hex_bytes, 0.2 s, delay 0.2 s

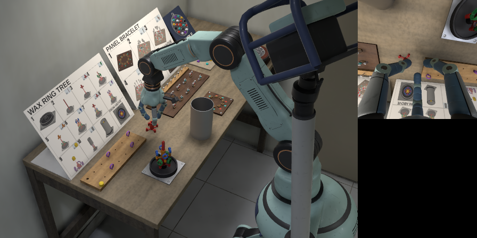R -89 1082 1265, -1 100 0, -77 0 -63, 30, tips 0 -23 147, 20 12 147, -20 12 147. Base. Camera 1186, 1 65 76, 100 -1 0

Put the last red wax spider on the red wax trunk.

76E7AC8407FE7FE79CC97800800800800800800800800800800800800
